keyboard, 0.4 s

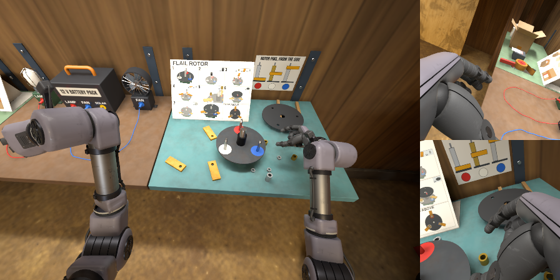R 290 533 472, -62 68 39, 52 -1 86, 37, tips 15 13 125, 24 86 126, 5 44 75, -11 40 66, -27 38 59. L -435 326 328, -36 57 74, 90 0 44, 96, tips 15 12 123, 26 -105 124, 5 -106 125, -16 -106 122, -40 -102 103. Base. Head 4 49. Camera 671, 0 76 65, 100 0 0

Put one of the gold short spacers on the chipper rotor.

R> d87 f56 s22 i1 e13 j2 x10 thumb 0 1 0 index 0 -8 0
